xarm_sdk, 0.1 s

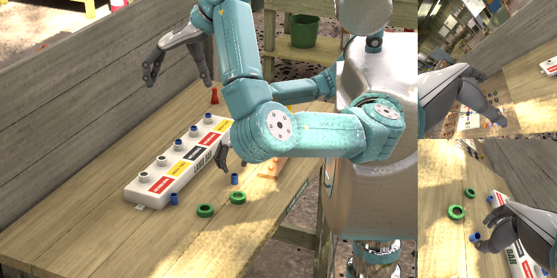R 407 -193 65, 0 0 -100, 85 53 0, 45, tips 15 17 124, 24 77 125, 7 76 125. L 458 250 530, 0 0 -100, -100 0 0, 96, tips 15 12 123, 21 -106 124, 4 -106 125. Base. Camera 180 1476 1087, 15 -86 -48, -99 -16 -2
right.set_servo_cartesian([406.9, -193.4, 65.0, -180.0, 0.2, 121.9])
right.set_gripper_position(396)
right.move_thumb(15.3, 17.0, 124.2)
right.move_index(23.7, 77.0, 125.4)
right.move_middle(6.7, 76.4, 124.8)
left.set_servo_cartesian([458.3, 250.4, 529.9, -179.9, -0.2, -90.0])
left.set_gripper_position(850)
left.move_thumb(15.2, 12.0, 123.1)
left.move_index(21.2, -105.7, 124.2)
left.move_middle(4.1, -106.2, 125.3)
base.move(0.0, 0.0, 0.0)

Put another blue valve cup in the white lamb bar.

right.set_servo_cartesian([406.9, -193.4, 53.0, -179.9, 0.2, 121.9])
right.set_gripper_position(313)
right.move_thumb(15.4, 22.0, 124.2)
right.move_index(23.7, 72.0, 125.4)
right.move_middle(6.7, 72.4, 124.8)
left.set_servo_cartesian([458.4, 250.4, 529.8, -179.9, -0.2, -90.0])
